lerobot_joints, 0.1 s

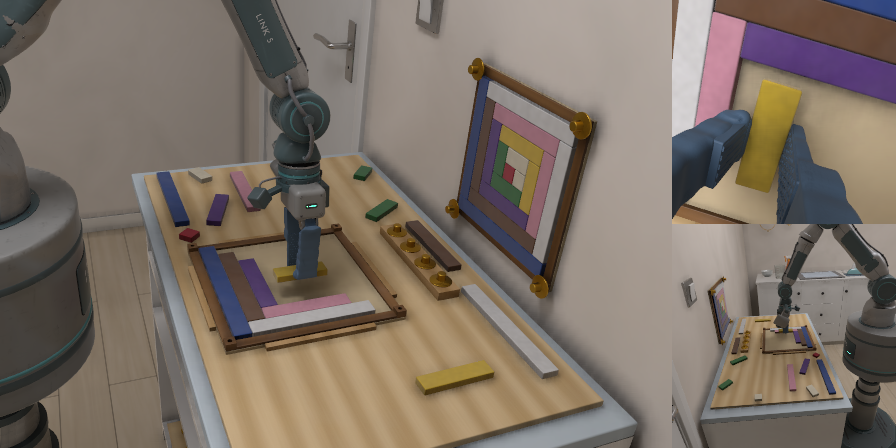R joints 14 36 118 -13 25 -1, 488 -142 861, 0 -10 -100, 2 99 -10, 26. Torso joints 200. Base. Camera 171 -997 1446, 35 80 -49, 93 -37 6
{"j1.pos": 14.4, "j2.pos": 36.3, "j3.pos": 118.1, "j4.pos": -13.3, "j5.pos": 24.7, "j6.pos": -1.3, "grip.pos": 29, "t1.pos": 200.3, "forward.pos": 0.0, "left.pos": 0.0, "turn_left.pos": 0.0}

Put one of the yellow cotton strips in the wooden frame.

{"j1.pos": 16.5, "j2.pos": 37.2, "j3.pos": 117.8, "j4.pos": -16.4, "j5.pos": 23.8, "j6.pos": -1.1, "grip.pos": 24, "t1.pos": 200.3, "forward.pos": 0.1, "left.pos": -0.1, "turn_left.pos": 0.0}
